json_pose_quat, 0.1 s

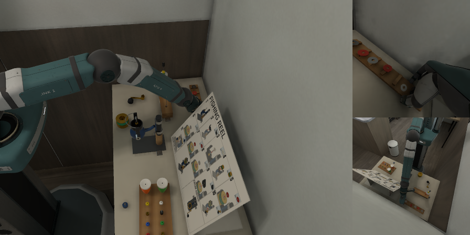R 738 269 15, -3 16 -99, 99 13 -1, 25, tips 15 18 124, 15 71 125, 6 45 63. Base. Camera 529 -512 973, 7 63 -77, 100 -7 4
{"arm": {"position": [0.738, 0.269, 0.015], "rotation": [0.064, -0.658, -0.748, -0.052], "gripper": 0.025, "thumb": [0.015, 0.018, 0.124], "index": [0.015, 0.071, 0.125], "middle": [0.006, 0.045, 0.063]}, "base": [0.000, 0.000, 0.000]}

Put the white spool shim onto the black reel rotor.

{"arm": {"position": [0.739, 0.270, 0.014], "rotation": [0.065, -0.658, -0.749, -0.054], "gripper": 0.010, "thumb": [0.017, 0.035, 0.121], "index": [0.017, 0.056, 0.122]}, "base": [0.000, 0.000, -0.001]}
